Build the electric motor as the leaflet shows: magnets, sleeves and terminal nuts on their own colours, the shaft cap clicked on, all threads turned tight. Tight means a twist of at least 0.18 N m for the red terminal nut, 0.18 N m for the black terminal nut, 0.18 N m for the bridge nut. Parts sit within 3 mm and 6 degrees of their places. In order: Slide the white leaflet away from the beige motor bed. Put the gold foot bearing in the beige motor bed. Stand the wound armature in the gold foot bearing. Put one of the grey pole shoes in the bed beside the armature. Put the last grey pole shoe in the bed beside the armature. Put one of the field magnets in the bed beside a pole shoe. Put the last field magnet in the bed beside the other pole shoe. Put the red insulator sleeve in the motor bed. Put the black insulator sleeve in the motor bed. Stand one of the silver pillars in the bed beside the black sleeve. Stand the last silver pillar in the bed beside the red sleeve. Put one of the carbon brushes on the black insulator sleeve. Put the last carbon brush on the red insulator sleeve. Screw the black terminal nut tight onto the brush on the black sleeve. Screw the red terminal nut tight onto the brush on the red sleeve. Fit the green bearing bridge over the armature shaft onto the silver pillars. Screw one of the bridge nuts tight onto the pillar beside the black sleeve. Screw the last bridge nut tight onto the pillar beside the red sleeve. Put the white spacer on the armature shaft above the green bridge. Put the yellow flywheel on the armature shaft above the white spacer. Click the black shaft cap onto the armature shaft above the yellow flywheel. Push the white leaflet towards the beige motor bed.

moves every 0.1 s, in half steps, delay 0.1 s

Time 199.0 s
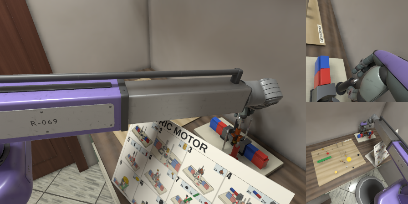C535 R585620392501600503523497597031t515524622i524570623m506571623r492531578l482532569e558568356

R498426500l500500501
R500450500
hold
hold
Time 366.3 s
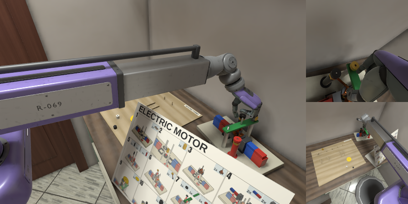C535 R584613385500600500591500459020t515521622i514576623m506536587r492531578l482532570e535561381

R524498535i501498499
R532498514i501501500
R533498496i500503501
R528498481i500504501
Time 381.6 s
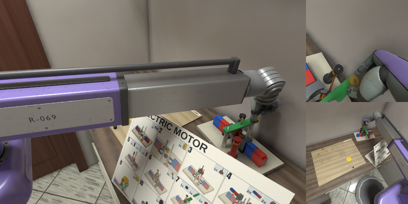C535 R595614384499600500569500572011t515527623i516570623m506536587r492531578l482532570e554561354

R498498500
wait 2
Rt500504499i500501500
Rt501514496i501490498m500499497r500499497l501500498
Rt502524491i503480494m500498496r500499496l502499496
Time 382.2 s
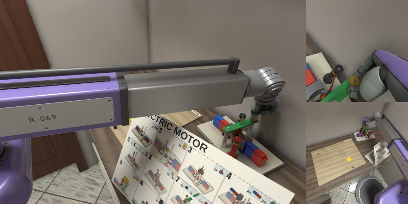C535 R595614384499600500569500572008t515527621i516565622m506536587r492531578l482532570e554561355

Rt503525490i504477493m500498496r500499496
Rt503525490m500498496r500499496l502499496
Rm500498496r500499496l501499496
R498498500500510500500m500499496r500499496l501499496
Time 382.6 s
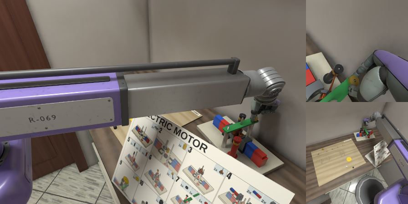C535 R595614384500600500570500572004t515530621i517563622m506533581r492530574l483530565e554562354

R498498500500528500500i502478492m500499496r500499496l501500496
R498498500500544500500m501499496r500499496
R498498500500552500500t504525490m501499496r500499496l501500498
R500498498498554500500t506525490m500499496r500499496l500500498
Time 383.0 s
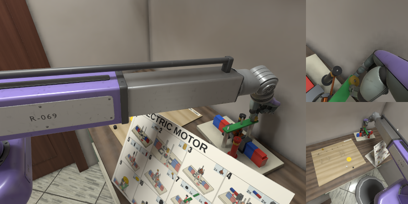C535 R595614384499600501582500557003t513530621i516562622m507532576r492529569l484530560e551562357

R500498498498552500500
R498496498498552500500m500500497r500500496l500501499
R498496498500554498500
R498498498498554498500
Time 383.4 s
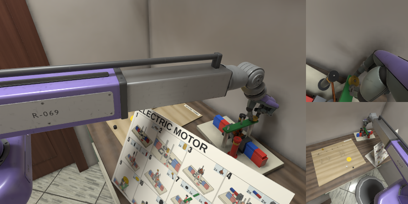C535 R595614384499600500597501526002t514530621i516563622m507532572r492528566l483530558e546561363

R498498498498554500500m500501498r500500497l501501499
R498498498498552500500
R498496498500552500500
R499496496500546500500t509525490
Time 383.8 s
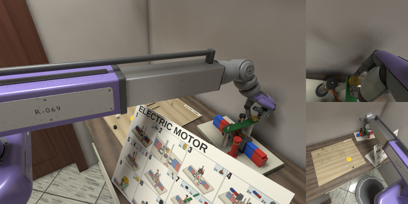C535 R595614384500600500600500491003t512530621i516563622m507533570r492528564l483531556e544561372

R498496498500536500500
R498498498498524500500
R498498498500518500500
R498498498500496500500
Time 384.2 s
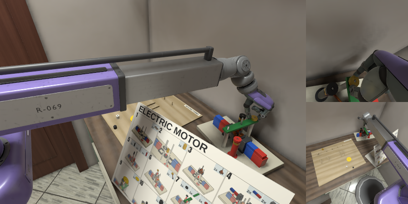C535 R595614384500600500595500470003t512530621i517563622m507533570r492528564l483531556e544561378

hold
Rt510525490
hold
hold
R498496498502524500500
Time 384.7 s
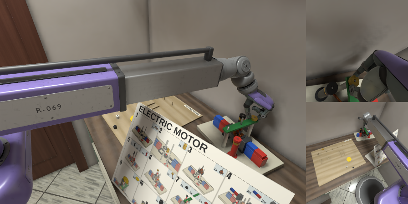C535 R595614384500600500596500473003t513530621i517563622m507533570r492528564l483531556e544561377

R498496498500544500500
R498496498500540500500
Rt510525489i503478493
hold
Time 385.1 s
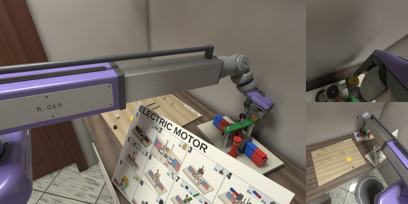C535 R595614384500600501589500455003t513530621i517563622m507533570r492528564l483531556e545561381

hold
R500498500
R500498500500510500500
R500498500500528500500t511525489i501477492
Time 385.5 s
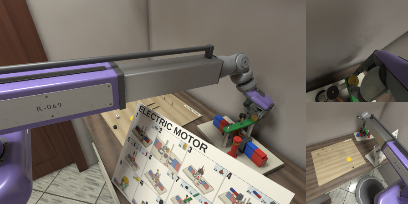C535 R595614384500600501589500454003t514530621i519563623m507533570r492528564l483531556e546561382

R500498500500532500500
R500498500500522500500
hold
Rt513525489
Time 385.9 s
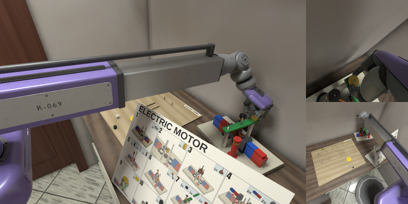C535 R595614384500600500580500441003t513530621i520563623m507533570r492528564l483531556e547562385

hold
Rt511520493i500481494
Rt504507498i499494498r500500499
Rt500499500i500501500r500501500
R500498500500500500500r499500500
Rt501500500r500499500
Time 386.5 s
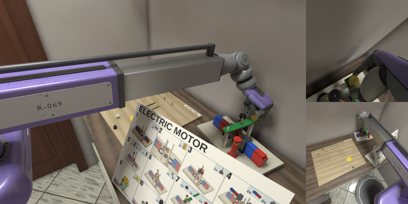C535 R595614384500600500580500440005t512528621i519564623m507533570r493529564l483531556e548562386

Rt501500500i500501500r500499500
Rt501498499i500503500r500500499
Rt502494500i499507501m500500505r500500503l500499504
Rt502494500i497507500m500502509r499501506l499500505
Rt502497501i497504500m499502509r499500506l499500509
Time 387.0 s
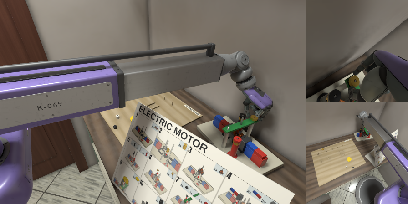C535 R595614384500600500580500440012t514524621i519570623m507533573r493528566l483531558e548562386

Ri497501500m499503509r499503507l500500505
Rm499502507r500502506l500500506
R498498498500484500500m500501503r500502505l500500505
R498498498500454500500m500501502
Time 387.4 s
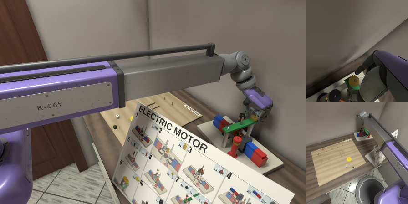C535 R595614384500600500580500441017t515522622i516572623m506536584r492530575l482531566e548562386

R499498496500430500500m500501502r500501502l500501502
R499496496500418500500l500501502
R498498498502416500500m500500502
R498498498502416500500l500501502
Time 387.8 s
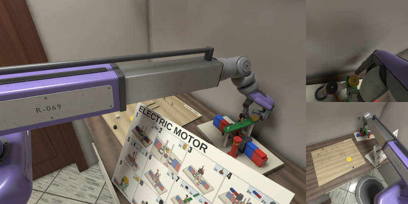C535 R595614384499600499598501481017t515522622i515572623m506537586r492531578l482531569e544561377

R500498498502416498500t500504500i500492499
R500496498502418498500t500505500i500490499
R500496498502432498500t500505500i500493499
Rt500505500i499500500
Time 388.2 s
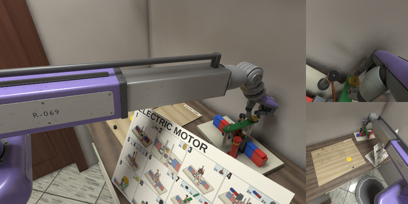C535 R595614384500600499594501534010t515526622i515565623m506536587r492532578l482532570e546561364

R498496498502486500500t500504500i500503500
Rt500505498i500497499
Rt501516494i502484496m500499496r500499496l501500497
Rt503526489i505473492m500498496l501499496
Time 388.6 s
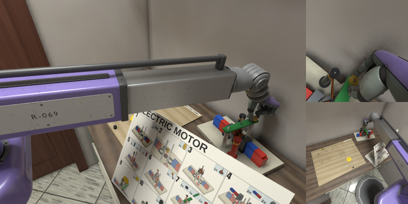C535 R595614384500600500589500545007t515529622i515565622m506536587r492532578l482532570e548561360

Rt503528488i505473491m500498496r500499496l502499496
Ri501473490m500498496r500499496l502499496
Rt504528487i497473489m501498496r500499496l502500496
Rt506528487i504474490m501499496r500499496l501499496
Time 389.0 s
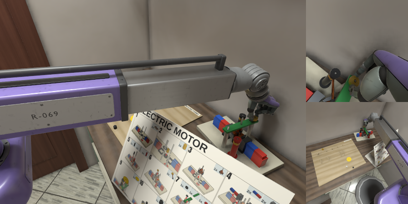C535 R595614384500600500590500545003t513530622i516562622m506534581r492530573l483531564e548561360

Rm500499496r500499496l501499496
R498498498500504500500m500499496r500499496l500500497
R498498498500520500500t506528488m500499496r500499496l500500498
R500498498500538500500i503473490m500499496r500499496l500500498
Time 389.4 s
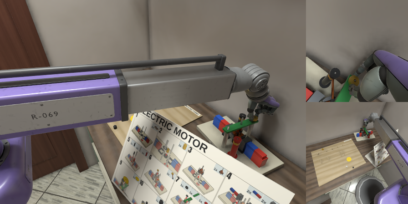C535 R595614384500600500590500543002t514530621i518563622m507532576r492529569l484530560e548561360

R500498498500550500500m500500496r500500496l500501498
R501498496500552500500
R499498496498554500500t510528487m500500497r500500497
R499496496498552500500
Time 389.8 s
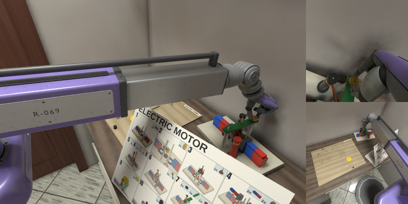C535 R595614384499600501599500514002t510530621i517563622m507532572r492529565l483531557e545561366

R499496496498542500500
R498498498500530500500
R499498496500520500500t514528487r499500498
R498498498500492500500
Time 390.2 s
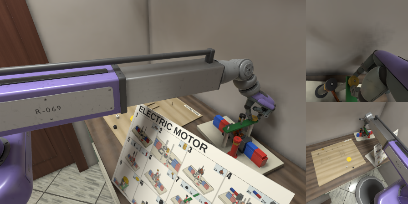C535 R595614383500600500599500488002t511530621i516562622m507532570r492528564l483531557e544561373

Ri504476491m500501500
hold
hold
Rt507528487i500473490
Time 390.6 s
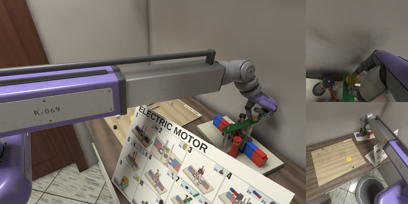C535 R595614382500600500600500493002t517530621i521562623m507533570r492528564l483531556e544562371

R500498502500500500500
hold
Ri503475491
hold
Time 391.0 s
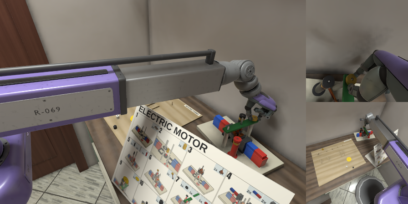C535 R595614382500600499600500493002t517530621i517561622m507533570r492528564l483531556e544561371

R498498500500500500500t507529487i504478492
hold
hold
hold
